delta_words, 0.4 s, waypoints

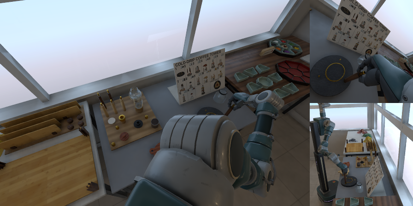R 442 638 451, -1 100 2, -11 -2 99, 0, tips 6 37 125, 25 59 126, 6 45 69, -10 42 62, -21 41 56. Base. Head -61 53. Camera 804, 0 80 60, 100 0 0

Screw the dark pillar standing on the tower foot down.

R right 0 tipaway 0 close 1t513513495i494488494m500500499r500500500l500500500 B500500501 E500500
